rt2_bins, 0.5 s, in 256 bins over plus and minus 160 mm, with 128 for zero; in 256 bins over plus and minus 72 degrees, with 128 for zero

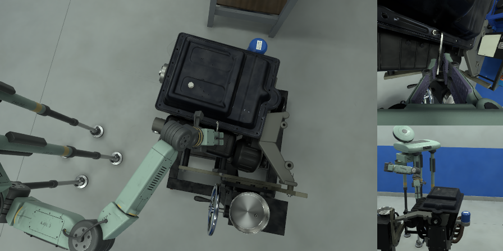R 444 696 972, 26 49 -83, 51 66 56, 14. Camera 476 552 1885, -14 9 -99, 56 83 0

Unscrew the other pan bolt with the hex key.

0 130 122 130 107 146 118 255
